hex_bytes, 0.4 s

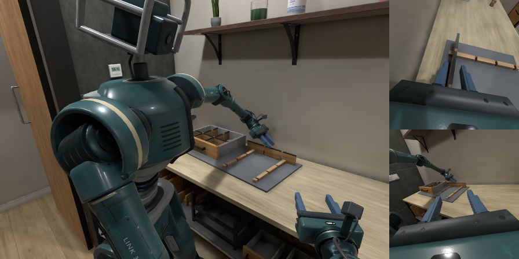R 278 363 455, 21 -1 98, 98 0 -21, 60. L 393 503 1111, 52 59 -61, -76 0 -65, 28. Base. Camera 1411, -2 34 94, 100 5 0

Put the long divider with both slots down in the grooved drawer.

80080080080080080073671B8038A3800800800BDF800800800
